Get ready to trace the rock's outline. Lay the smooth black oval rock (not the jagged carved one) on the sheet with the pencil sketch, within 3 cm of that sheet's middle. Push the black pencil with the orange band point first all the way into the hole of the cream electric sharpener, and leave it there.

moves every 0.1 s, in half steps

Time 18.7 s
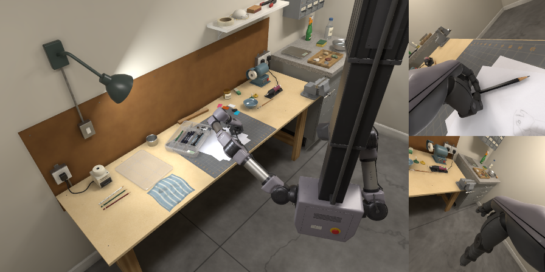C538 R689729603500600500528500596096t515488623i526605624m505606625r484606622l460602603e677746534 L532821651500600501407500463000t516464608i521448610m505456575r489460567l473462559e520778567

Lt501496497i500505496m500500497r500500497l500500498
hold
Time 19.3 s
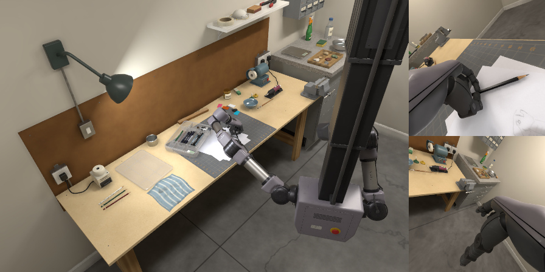C538 R689729603500600500528500596096t515488623i526605624m505606625r484606622l460602603e677746534 L532821651500600501407500463000t515463608i521448610m505456569r489460561l473462556e520778567

L500488500t501491496i499509494m500500497r500500497l500500498
L500482500m500500497l500499498
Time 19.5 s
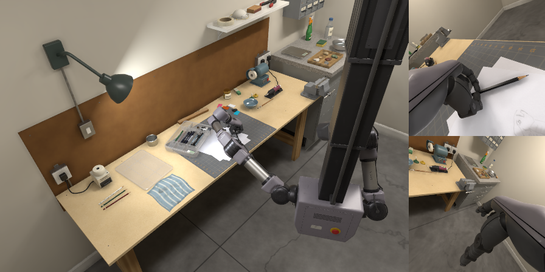C538 R689729603500600500528500596096t515488623i526605624m505606625r484606622l460602603e677746534 L532819651500600501407500463000t515463608i521448610m505456567r489460559l473462554e520778567

L500468500m500500497r500499497l500499498
L500454503504500501500
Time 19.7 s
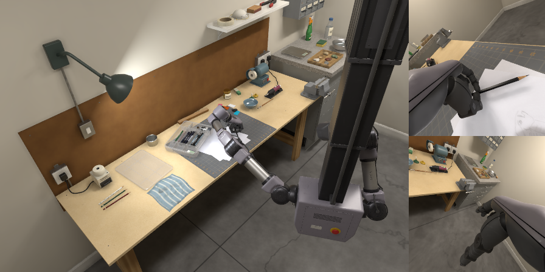C538 R689729603500600500528500596096t515488623i526605624m505606625r484606622l460602603e677746534 L532815651500600501407500463000t515463608i521448610m505456565r488459558l473462553e521777568

L502444507510500501500t502491496m500499497l500499498
L501440511517500502500r500499499
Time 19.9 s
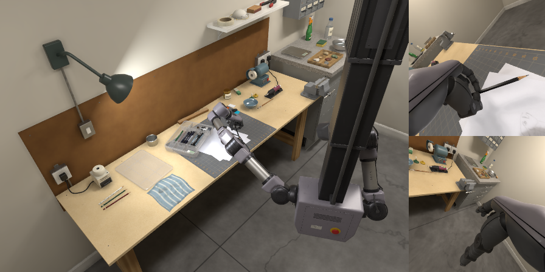C538 R689729603500600500528500596096t515488623i526605624m505606625r484606622l460602603e677746534 L532809652500600505407502463000t515463608i521448610m505456564r488459557l473461552e522775567

L501440517527500502500
L502446520534500503500
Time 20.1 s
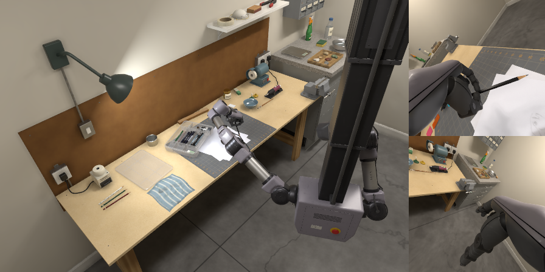C538 R689729604500600500528500596096t515488623i526605624m505606625r484606622l460602603e677746534 L532803655499599516407505463000t515463608i521448610m505455563r488458556l472461552e522773566

L502454523537500503500i499510494r500499499l500499499
L503456524540500503500
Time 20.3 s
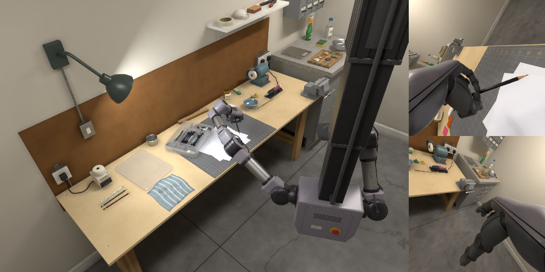C538 R689729603500600500528500596096t515488623i526605624m505606625r484606622l460602603e677746534 L532798658497596530407509464000t515463608i521448610m505455563r488458556l472460551e521771562

L502454525540502503500
L502456525540502503500
